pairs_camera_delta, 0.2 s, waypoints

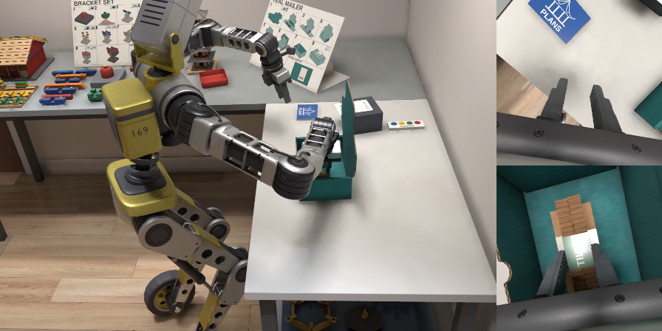R 220 10 1661, 9 51 86, 100 -4 -7, 33. L 122 -233 1851, 31 71 63, 44 48 -76, 32. Base. Camera 1017, -8 -81 -58

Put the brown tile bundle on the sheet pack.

R: position x=+0 y=+3 z=+2 rotation rx=+0.0 ry=+0.1 rz=+0.0 grip=+17 | L: position x=+0 y=+0 z=+0 | base forward=+0 left=+0 turn_left=+0.0
